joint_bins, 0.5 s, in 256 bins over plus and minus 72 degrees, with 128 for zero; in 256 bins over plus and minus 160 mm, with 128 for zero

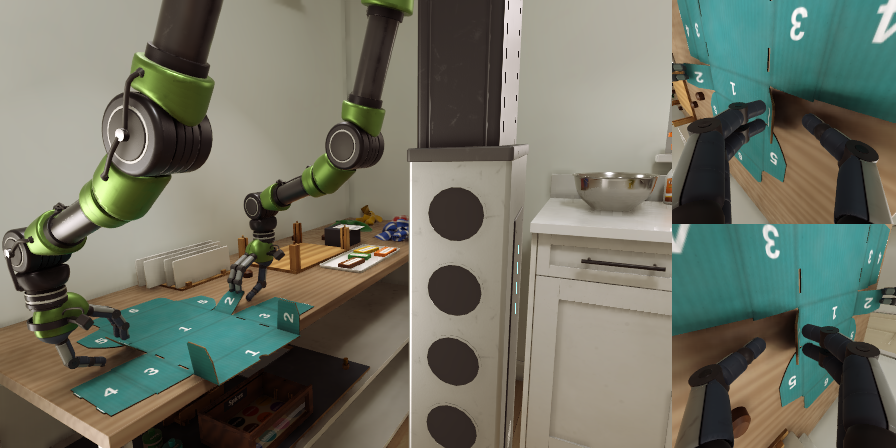R joints 9 9 61 0 -71 -94, 493 -197 41, 6 64 -76, 8 76 64, 40, tips 0 -29 145, 12 28 147, -12 28 147. L joints 3 19 48 0 -67 -99, 527 156 42, -6 -64 -77, 7 76 -64, 40, tips 0 29 146, 12 -28 147, -12 -28 147. Torso joints 790. Base. Camera -219 609 407, 46 -87 -18, -88 -47 -3

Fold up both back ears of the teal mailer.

120 124 140 128 120 138 82 128 128 128 128 128 128 128 128 128 119 125 140 128 120 135 81 128 128 128 128 128 128 128 128 128 128 128 128 128
